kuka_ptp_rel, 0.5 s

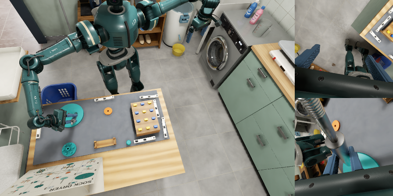R joints 66 89 -87 70 -43 89 -63, 330 -509 153, -2 69 -73, 57 -59 -57, 24. L joints 138 53 -109 92 120 -109 40, 415 298 463, 0 0 -100, 0 -100 0, 110. Torso joints 480. Base. Camera 837 -418 1070, -35 34 -87, 59 80 7

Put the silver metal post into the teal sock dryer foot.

R: PTP_REL {A1 -3.41, A2 4.22, A3 -1.59, A4 -1.98, A5 2.58, A6 8.44, A7 -53.72}
R: GRIP(0.0)
L: PTP_REL {A1 0.28, A2 0.35, A3 -0.53, A4 0.18, A5 -0.06, A6 0.18, A7 -0.34}
SET_torso({t1 1.0})
